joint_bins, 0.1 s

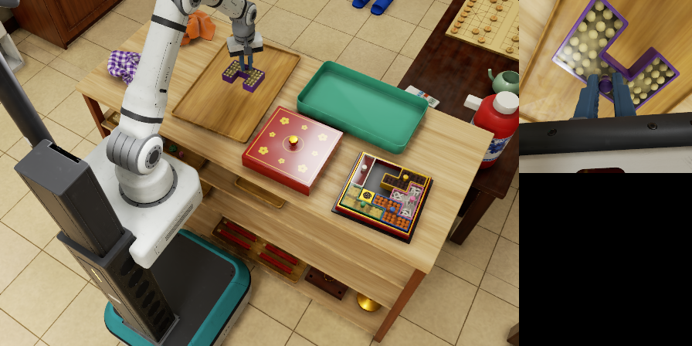R joints -3 39 100 0 41 138, 615 28 126, 1 0 -100, -71 70 -1, 15. Torso joints 546. Base. Camera -400 -681 1314, 46 31 -83, 53 -85 -2

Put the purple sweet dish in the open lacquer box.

136 125 131 127 128 109 0 128 128 128 128
